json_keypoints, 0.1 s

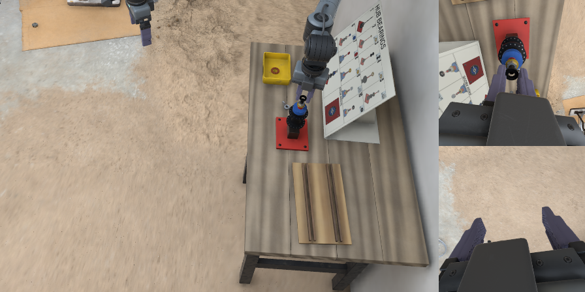R 578 -93 1096, 0 0 -100, 36 93 0, 94. L 361 406 1033, 0 0 -100, 45 -89 0, 21. Base. Camera 1227 814 2153, -41 -35 -84, -70 72 5
{"right": {"points": [578.4, -93.0, 1216.3, 558.0, -146.2, 1096.3, 599.0, -39.8, 1096.3]}, "left": {"points": [361.4, 405.8, 1152.6, 370.5, 387.1, 1032.6, 351.9, 424.2, 1032.6]}, "base": [0.0, 0.0, 0.000]}

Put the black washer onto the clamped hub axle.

{"right": {"points": [578.4, -93.1, 1216.3, 558.0, -146.4, 1096.3, 599.0, -40.0, 1096.3]}, "left": {"points": [361.4, 405.7, 1142.2, 365.8, 396.6, 1022.2, 356.8, 414.7, 1022.2]}, "base": [0.1, -0.1, 0.000]}
